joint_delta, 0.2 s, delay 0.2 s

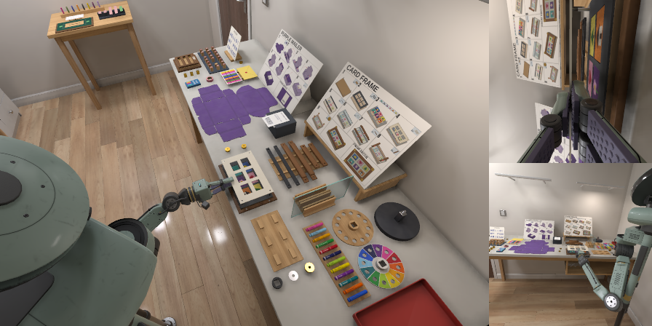R joints -113 47 114 138 -90 -24 -47, 660 -51 48, 74 -68 1, 1 0 -100, 1. Torso joints 617. Base. Camera 140 -405 920, 56 30 -77, 43 -90 -4

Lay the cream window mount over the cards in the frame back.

R490502503502486497513499
